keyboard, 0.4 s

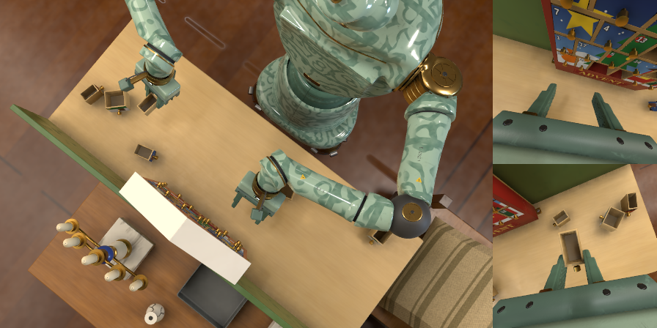R -243 1127 283, -25 93 -25, -70 0 72, 29. L -2 1156 -9, -33 83 -45, -82 -1 58, 64. Base. Camera 1335, 0 100 10, 100 0 0

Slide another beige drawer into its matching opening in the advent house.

R> d37 r34 s92 q5 x29 L> d76 f30 w56 q7
